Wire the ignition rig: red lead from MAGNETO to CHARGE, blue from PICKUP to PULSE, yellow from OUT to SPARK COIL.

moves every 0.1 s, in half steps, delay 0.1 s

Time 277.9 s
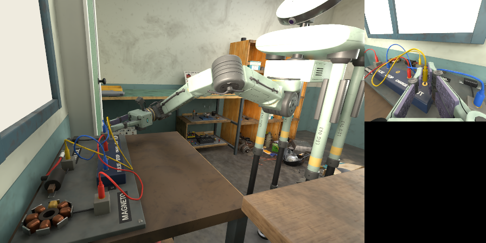C516 R441554411437509423422499563010e536504403

R492506489
R497502496
hold
hold
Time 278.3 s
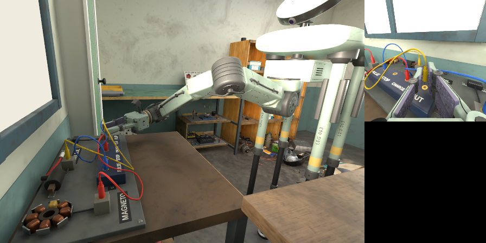C516 R439555408437509423423499563010e536505402

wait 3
R500502500
hold
R500502500
hold
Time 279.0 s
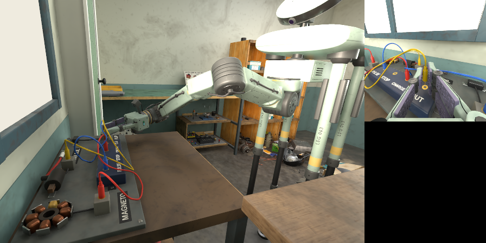C516 R439555408437509423423499563010e536505402

hold
R500504500
R500508500
R500512500
R500514500
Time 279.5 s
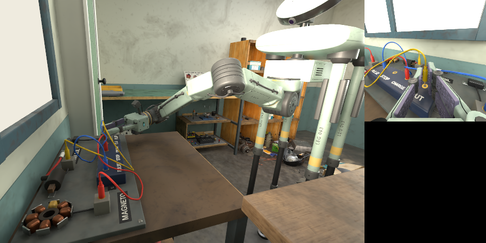C516 R439556408437509423423499563010e536506402

R500514500
R500514500e495504506
R500514500
R500512500
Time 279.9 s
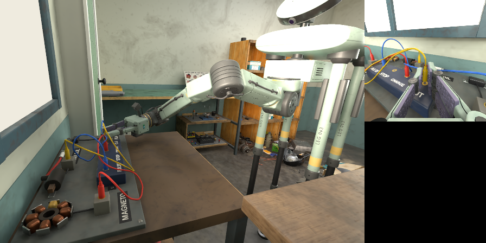C516 R439559408437508423422499563010e535507403

hold
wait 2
R500512500
R500516500
R498522499
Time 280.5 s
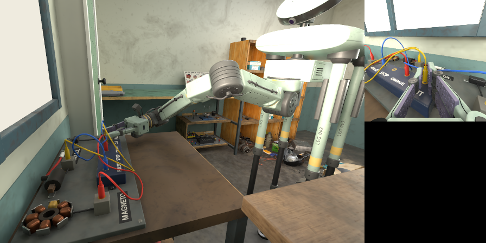C516 R439559408437508423422499563010e535507403

R498528499
R498530499
R498528499
hold
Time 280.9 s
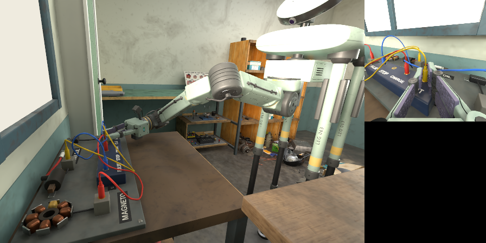C516 R439561408437507423422499563010e534509403

R498526499
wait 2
R498520499
R498512499
R498506499
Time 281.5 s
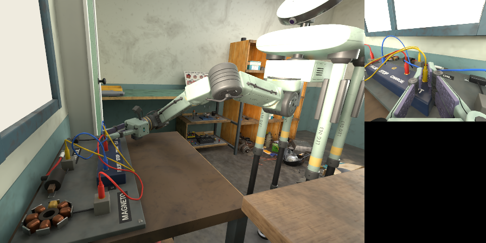C516 R439561408437506423422498563010e534509403

R498500499
R498498499
hold
hold
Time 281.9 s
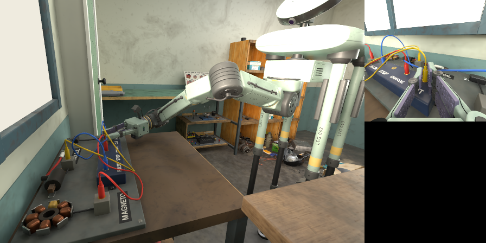C516 R439561408437509423422499563010e535508403

R498500499
R498502499500500500510
hold
hold
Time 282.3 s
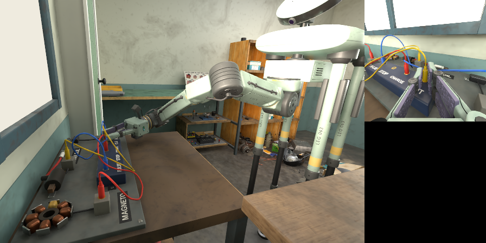C516 R439561408437509423422499563013e535508403

hold
R502500501
R504498505
R509494509
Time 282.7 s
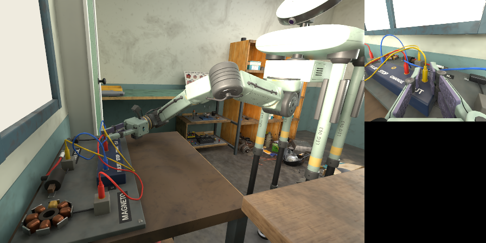C516 R439561408437509423422499563020e535508403

R517490520
R528484533503500499540
R541470542508500493500
R551450545514500487500e523448494
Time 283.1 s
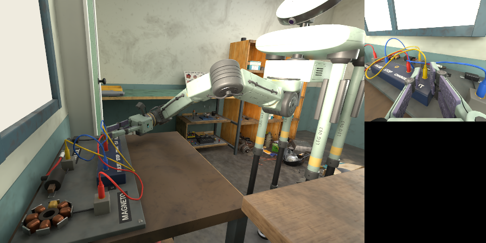C516 R443558413437511423423499563023e535507403

R555428542521498482500e537432490
R556418541526498477500e545434483
R550422538526500477500e542464472
R541436529521500482500e530486473
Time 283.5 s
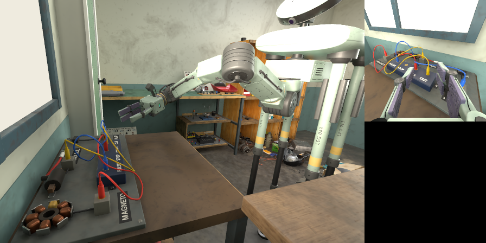C516 R455543422440530426422500563056e543494400

R527456517515500488500
R515474510509498491500
R504490505
R501496503
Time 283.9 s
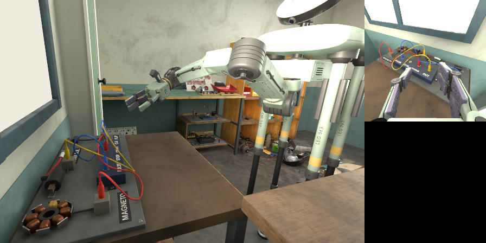C516 R460535425443542430422500563060e547492396

hold
hold
hold
hold
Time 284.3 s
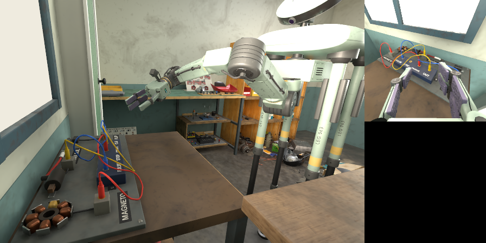C516 R460535425443542429422500563060e547492397

hold
hold
hold
hold
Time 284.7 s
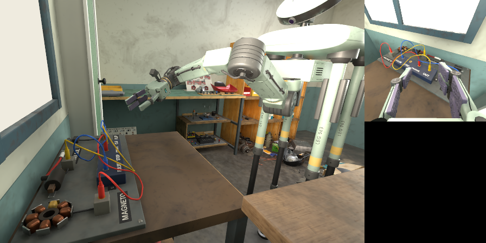C516 R460535425443542429422500563060e547492397

done
